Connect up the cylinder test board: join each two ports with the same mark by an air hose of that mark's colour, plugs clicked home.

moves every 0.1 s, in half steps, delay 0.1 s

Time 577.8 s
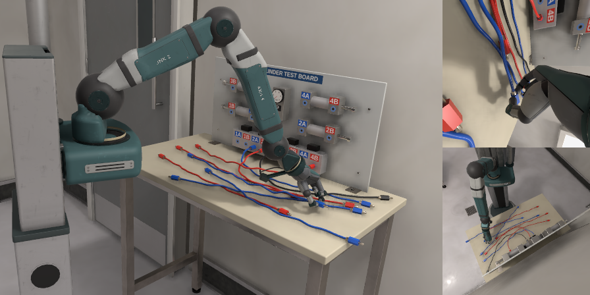C518 R580628529547579460559506581003t519532608i519557608m507544565e502506514

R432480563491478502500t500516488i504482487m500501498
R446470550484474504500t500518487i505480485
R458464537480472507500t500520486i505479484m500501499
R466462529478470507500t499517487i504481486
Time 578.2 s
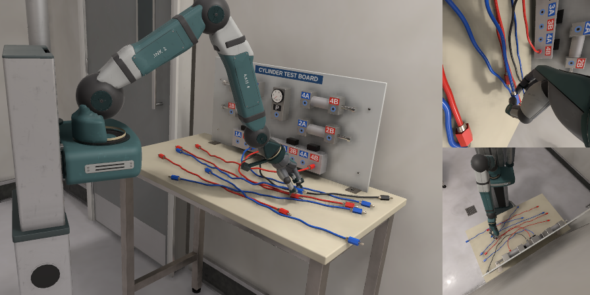C518 R567623540552577462544514589004t520532608i518556608m507545563e495498521

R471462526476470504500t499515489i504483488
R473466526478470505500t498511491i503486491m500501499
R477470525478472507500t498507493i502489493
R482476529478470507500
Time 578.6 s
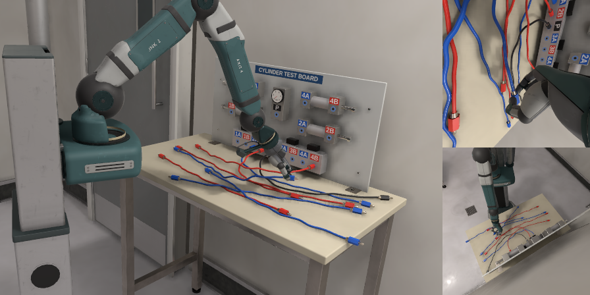C518 R561616546558572461524530592004t519532608i518557608m507545562e487491522

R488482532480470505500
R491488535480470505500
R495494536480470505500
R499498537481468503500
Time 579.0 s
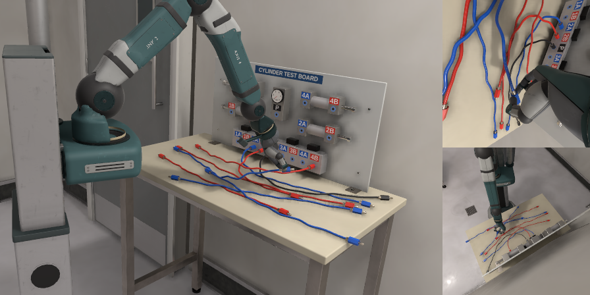C518 R559612551563569463505543590004t519532607i518557608m507546562e483488524

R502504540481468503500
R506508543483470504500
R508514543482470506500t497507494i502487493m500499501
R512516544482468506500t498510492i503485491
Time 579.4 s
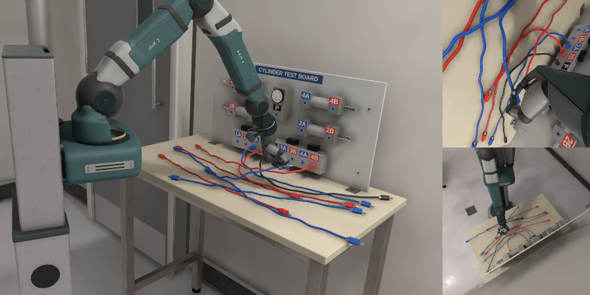C518 R560613561569566470481557580004t519532607i519557608m507546562e484490528

R513516547483466504500t499512491i502483489
R515516547483466504500t501514490i499482488
R514518549484468504500t502517488i503479484
R514518549484468504500t501515489i504480485
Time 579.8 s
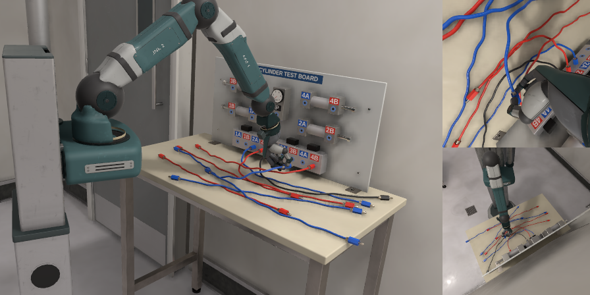C518 R563616571573565478461566565003t517533607i519558609m507545563e487496534

R520518552484466504500t502517488i505478483
R525518558484466504500t501515489i504480485
R532516562486470505500t501512491i503482488m500500499
R540512564489474503500t501514489i504480485
